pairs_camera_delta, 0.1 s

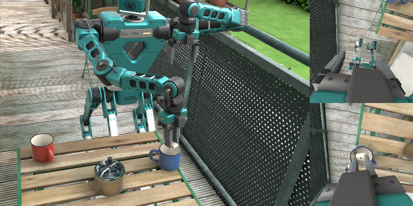R 60 139 1193, -1 91 40, -75 26 -61, 23. L 111 -177 1365, -9 87 49, -92 11 -37, 94. Camera 1506, 9 -87 -49

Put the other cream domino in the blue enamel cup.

R: position x=-1 y=+5 z=+3 rotation rx=+0.1 ry=-0.1 rz=+0.0 grip=-7 | L: position x=+0 y=+0 z=+0
